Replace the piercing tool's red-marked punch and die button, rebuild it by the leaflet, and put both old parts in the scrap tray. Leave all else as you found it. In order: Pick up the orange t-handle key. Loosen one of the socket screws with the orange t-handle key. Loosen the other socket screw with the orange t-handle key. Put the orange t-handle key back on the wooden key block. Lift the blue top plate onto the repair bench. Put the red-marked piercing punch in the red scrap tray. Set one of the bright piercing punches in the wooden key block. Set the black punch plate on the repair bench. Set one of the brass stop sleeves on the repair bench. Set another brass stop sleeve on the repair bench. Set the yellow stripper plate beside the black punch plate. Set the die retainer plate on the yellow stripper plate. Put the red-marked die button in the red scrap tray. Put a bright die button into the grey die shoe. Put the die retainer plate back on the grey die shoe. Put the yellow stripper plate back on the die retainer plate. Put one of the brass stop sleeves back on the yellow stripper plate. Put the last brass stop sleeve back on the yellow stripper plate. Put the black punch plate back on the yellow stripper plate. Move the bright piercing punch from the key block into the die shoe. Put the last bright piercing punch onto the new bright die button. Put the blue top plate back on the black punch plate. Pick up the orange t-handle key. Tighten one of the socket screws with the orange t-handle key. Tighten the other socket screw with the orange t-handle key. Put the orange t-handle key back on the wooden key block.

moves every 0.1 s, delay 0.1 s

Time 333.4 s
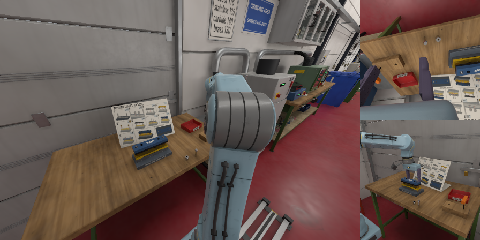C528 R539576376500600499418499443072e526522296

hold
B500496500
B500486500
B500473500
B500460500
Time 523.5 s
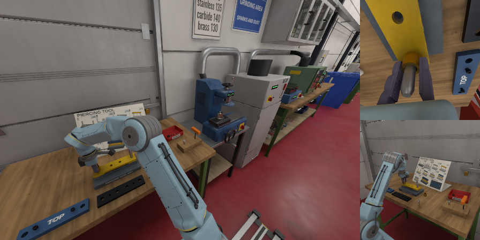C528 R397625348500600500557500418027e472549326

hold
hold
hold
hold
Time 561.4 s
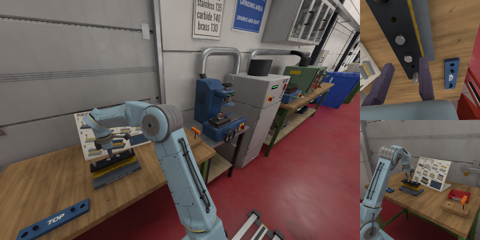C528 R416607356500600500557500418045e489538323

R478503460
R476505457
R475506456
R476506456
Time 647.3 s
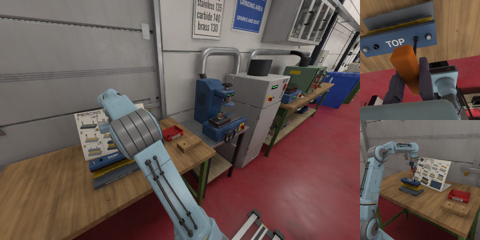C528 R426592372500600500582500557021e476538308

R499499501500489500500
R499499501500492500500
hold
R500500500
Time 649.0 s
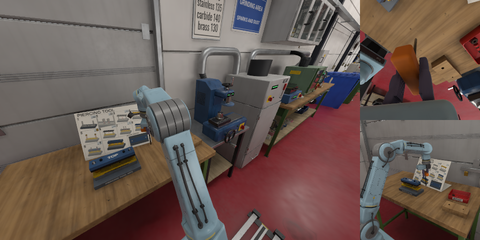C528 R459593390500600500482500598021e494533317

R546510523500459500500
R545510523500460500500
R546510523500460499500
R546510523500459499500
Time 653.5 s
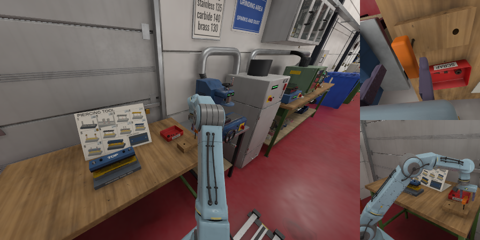C528 R524610424501600498420500440060e527546344

R499456500
R500462499
R500473500
R501482500
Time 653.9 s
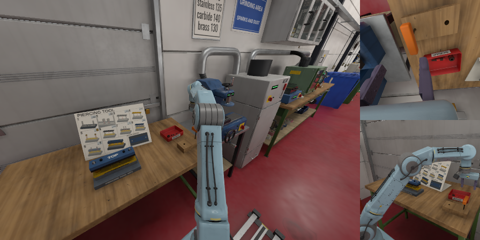C528 R524591424501600499420500440060e526545343

R500491500
hold
hold
hold
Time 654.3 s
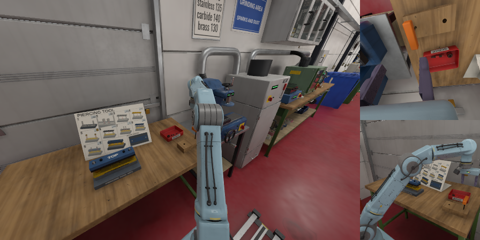C528 R524586424501600498420500440060e525545344

hold
hold
hold
hold
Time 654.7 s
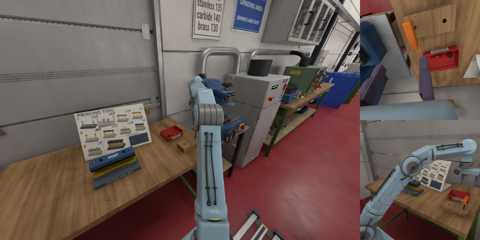C528 R524586424501600498420500440060e525545344

hold
hold
hold
hold
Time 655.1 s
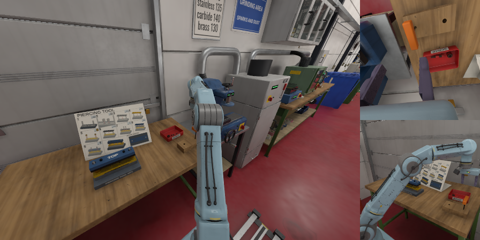C528 R524586424501600498420500440060e525545344

done
